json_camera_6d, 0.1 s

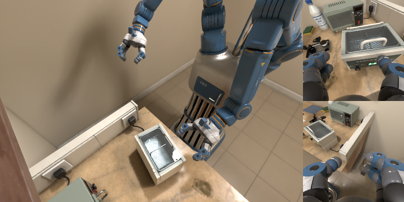R -98 -201 703, -29 96 0, -93 -29 22, 45, tips 0 -35 116, 15 33 117, -15 33 117. L 146 162 585, -75 64 14, -44 -65 62, 89, tips 0 57 116, 15 -55 118, -15 -55 118. Camera 729, 0 -63 -78
{"right": {"position": [-0.098, -0.201, 0.703], "rotation": [-0.208, -0.068, -0.976, -0.933, -0.285, 0.219], "gripper": 0.045, "thumb": [0.000, -0.035, 0.116], "index": [0.015, 0.033, 0.117], "middle": [-0.015, 0.033, 0.117]}, "left": {"position": [0.146, 0.162, 0.585], "rotation": [-0.494, -0.406, -0.769, -0.438, -0.648, 0.623], "gripper": 0.089, "thumb": [0.000, 0.057, 0.116], "index": [0.015, -0.055, 0.118], "middle": [-0.015, -0.055, 0.118]}}

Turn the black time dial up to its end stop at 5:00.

{"right": {"position": [-0.098, -0.200, 0.703], "rotation": [-0.208, -0.068, -0.976, -0.933, -0.285, 0.218], "gripper": 0.045, "thumb": [0.000, -0.035, 0.116], "index": [0.016, 0.033, 0.117], "middle": [-0.015, 0.033, 0.117]}, "left": {"position": [0.156, 0.167, 0.606], "rotation": [-0.396, -0.337, -0.854, -0.469, -0.725, 0.503], "gripper": 0.069, "thumb": [0.000, 0.046, 0.116], "index": [0.015, -0.044, 0.118], "middle": [-0.015, -0.044, 0.118]}}
